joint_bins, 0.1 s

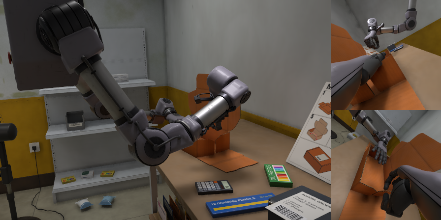R joints 22 13 94 -134 91 120, 525 -148 105, 14 -1 -99, 39 92 5, 0, tips 15 36 108, 22 58 109, 5 43 67, -12 42 60, -27 39 54. L joints 27 8 50 -109 92 85, 504 92 5, -12 -47 -87, -9 88 -46, 28, tips 53 -105 74, 30 -143 97, 5 -154 102, -20 -145 97, -44 -121 87. Torso joints 482. Base. Camera -65 -916 387, 44 87 -21, 89 -46 -5

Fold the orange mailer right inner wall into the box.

126 138 124 141 118 137 37 128 125 128 128 131 128 128 128 129 128 128 130 128 128 129 128 128 128 128 128 128 76 128 128 128 128 128 128 128 128 128 128 128 128 128 128 127 128 128 128 128
